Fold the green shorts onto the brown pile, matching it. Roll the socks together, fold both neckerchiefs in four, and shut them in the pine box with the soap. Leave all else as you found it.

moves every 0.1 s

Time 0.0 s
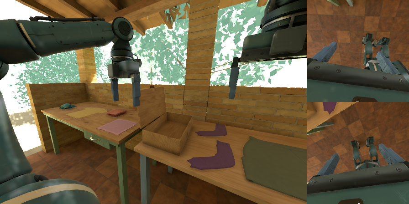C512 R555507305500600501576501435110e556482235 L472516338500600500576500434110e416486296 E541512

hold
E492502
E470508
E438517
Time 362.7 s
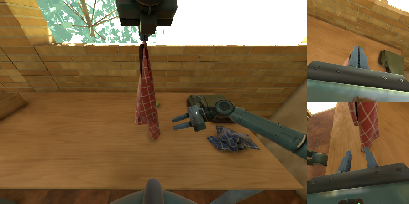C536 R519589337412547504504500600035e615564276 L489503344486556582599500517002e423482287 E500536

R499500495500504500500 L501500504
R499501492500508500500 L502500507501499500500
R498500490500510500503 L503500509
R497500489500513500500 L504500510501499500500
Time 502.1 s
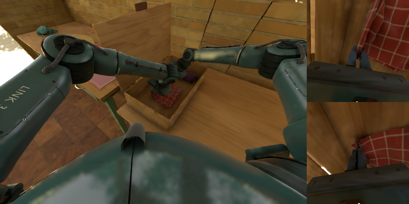C552 R515608385455587517567546441003e584535320 L495608358470587538575547453010e449530309 E492552

R497503506 L494504503500500501500
R494505508502500501500 L491507505501500502500
R493508509502500502500 L490509506501500502500
R493510509502500502500 L490511505501499502500
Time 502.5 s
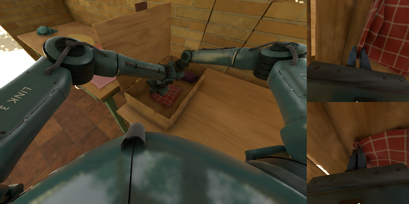C552 R513610388453586519566548442003e582538321 L493610361468586540574549453010e449531309 E492552

R494511508503500501500 L491513504501499502500e498512501
R496509506 L494512503501500502500
R499507504501500501500e497503500 L495509501e496511500
R500503503501500501500 L497505500e495507500
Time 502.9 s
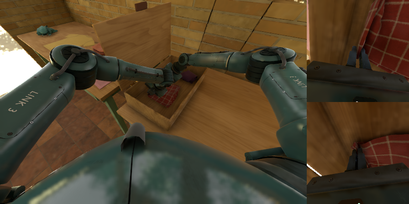C552 R510614389451585520564551443003e579541322 L490614362466585541573551454010e448536309 E492552

hold
hold
hold
R501501503501500499510 L498501500500500500509
R500501504501500499514 L497500501500500500510
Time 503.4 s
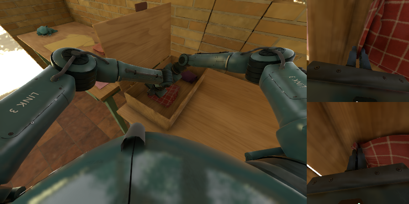C552 R510615390451585521564551443004e579541322 L490615363466585541573551454012e448536309 E492552

R499500504 L496500501500500500506
R497498502500499500513 L497499502500500500506
R497498502 L497499502
R497500502 L497499502
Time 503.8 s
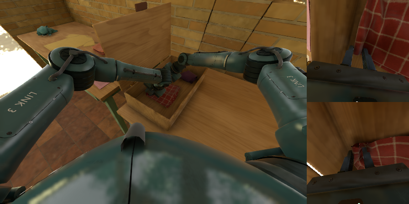C552 R509614391452585521565551443026e577541322 L488614363466585541573551455026e447536310 E492552

R498500501
hold
hold
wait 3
R496497503500501501500 L496497503500500501500
